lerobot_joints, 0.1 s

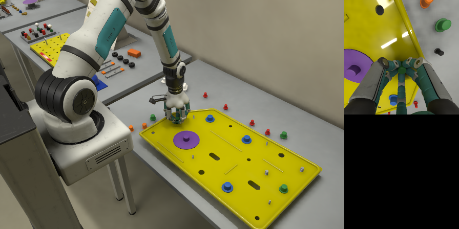R joints -19 51 109 0 20 8, 507 152 18, 0 0 -100, 98 20 0, 18, tips 0 -16 146, 16 -5 146, 10 14 146, -10 14 146, -15 -5 146. Torso joints 874. Base. Camera -94 -666 885, 44 63 -64, 79 -61 -6
{"j1.pos": -18.7, "j2.pos": 51.2, "j3.pos": 109.2, "j4.pos": -0.4, "j5.pos": 19.7, "j6.pos": 7.6, "grip.pos": 12, "thumb_x.pos": 0.0, "thumb_y.pos": -16.4, "thumb_z.pos": 146.5, "index_x.pos": 16.4, "index_y.pos": -5.5, "index_z.pos": 146.0, "middle_x.pos": 10.4, "middle_y.pos": 14.4, "middle_z.pos": 145.8, "ring_x.pos": -10.2, "ring_y.pos": 13.8, "ring_z.pos": 146.1, "little_x.pos": -15.5, "little_y.pos": -5.4, "little_z.pos": 146.2, "t1.pos": 874.5, "forward.pos": 0.0, "left.pos": 0.0, "turn_left.pos": 0.0}

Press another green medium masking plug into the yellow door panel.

{"j1.pos": -18.9, "j2.pos": 49.1, "j3.pos": 110.3, "j4.pos": -0.3, "j5.pos": 20.7, "j6.pos": 7.7, "grip.pos": 10, "thumb_x.pos": 0.0, "thumb_y.pos": -14.5, "thumb_z.pos": 145.6, "index_x.pos": 15.8, "index_y.pos": -5.5, "index_z.pos": 145.0, "middle_x.pos": 9.5, "middle_y.pos": 13.0, "middle_z.pos": 145.1, "ring_x.pos": -9.1, "ring_y.pos": 12.4, "ring_z.pos": 145.2, "little_x.pos": -13.6, "little_y.pos": -4.7, "little_z.pos": 145.3, "t1.pos": 874.8, "forward.pos": -0.1, "left.pos": 0.0, "turn_left.pos": 0.0}
